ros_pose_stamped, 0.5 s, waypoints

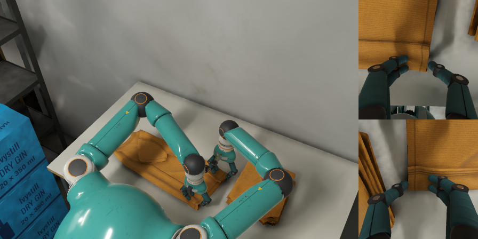R 519 -56 29, -9 5 -99, -1 100 5, 40, tips 0 -29 145, 12 28 147, -12 28 147. L 358 -48 30, 9 5 -99, 0 -100 -5, 40, tips 0 29 146, 12 -28 147, -12 -28 146. Camera -362 -589 1327, 55 46 -70, 60 -80 -5
right_pose: {position: {x: 0.5191, y: -0.0563, z: 0.0287}, orientation: {x: 0.008, y: -0.999, z: -0.026, w: 0.046}}
right_gripper: {position: 0.0401}
right_thumb: {thumb_x: 0.0000, thumb_y: -0.0293, thumb_z: 0.1455}
right_index: {index_x: 0.0115, index_y: 0.0280, index_z: 0.1467}
right_middle: {middle_x: -0.0115, middle_y: 0.0278, middle_z: 0.1466}
left_pose: {position: {x: 0.3581, y: -0.0484, z: 0.0295}, orientation: {x: -0.999, y: 0.001, z: -0.045, w: 0.024}}
left_gripper: {position: 0.0400}
left_thumb: {thumb_x: 0.0000, thumb_y: 0.0292, thumb_z: 0.1457}
left_index: {index_x: 0.0115, index_y: -0.0280, index_z: 0.1468}
left_middle: {middle_x: -0.0115, middle_y: -0.0278, middle_z: 0.1464}

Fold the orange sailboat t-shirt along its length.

right_pose: {position: {x: 0.5184, y: -0.0561, z: 0.0207}, orientation: {x: 0.007, y: -0.999, z: -0.026, w: 0.046}}
right_thumb: {thumb_x: 0.0000, thumb_y: -0.0294, thumb_z: 0.1454}
right_index: {index_x: 0.0115, index_y: 0.0275, index_z: 0.1466}
right_middle: {middle_x: -0.0115, middle_y: 0.0283, middle_z: 0.1465}
left_pose: {position: {x: 0.3582, y: -0.0480, z: 0.0217}, orientation: {x: -0.999, y: 0.001, z: -0.045, w: 0.025}}
left_gripper: {position: 0.0401}
left_thumb: {thumb_x: 0.0000, thumb_y: 0.0287, thumb_z: 0.1456}
left_index: {index_x: 0.0115, index_y: -0.0282, index_z: 0.1468}
left_middle: {middle_x: -0.0115, middle_y: -0.0279, middle_z: 0.1463}
